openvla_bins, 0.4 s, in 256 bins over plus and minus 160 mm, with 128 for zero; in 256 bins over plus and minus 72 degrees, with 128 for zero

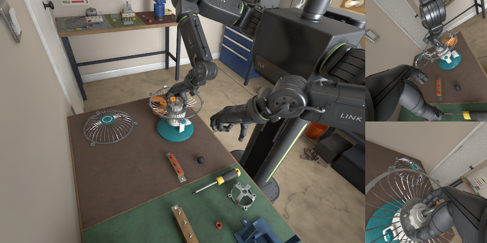R -25 -72 816, -6 73 69, -91 -32 26, 52, tips 8 6 104, 22 71 105, 6 72 106, -9 36 47, -18 35 43. L 130 30 556, -6 73 68, 83 42 -37, 66, tips 13 0 105, 20 -78 106, 5 -78 105, -8 -34 56, -18 -33 50. Base. Camera 651, 6 -73 -68

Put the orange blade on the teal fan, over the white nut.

128 124 124 128 128 128 181 130 132 128 127 124 128 127 124 128 128 126 134 129 127 131 128 128 128 128 128 128 208 128 128 128 128 128 128 128 128 128 128 128 128 128 128 128 128 128 128
